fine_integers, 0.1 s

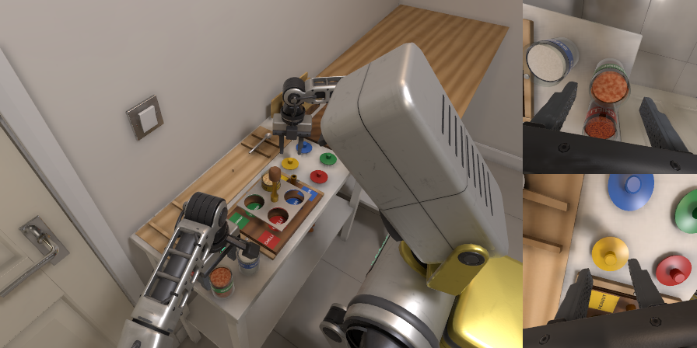R 489 -314 70, -1 1 -100, -86 -51 0, 44. L 386 136 102, 0 0 -100, -1 100 0, 76. Base. Camera 92 358 777, 42 -55 -72, -80 -59 -2
48854,-31367,6979,-27287,15520,120,4399,38647,13558,10187,-154,31390,2,7592,0,0,0

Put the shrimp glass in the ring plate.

48861,-31334,7012,-27285,15519,118,4399,38747,13553,8587,-153,31393,2,7592,-10,3,0
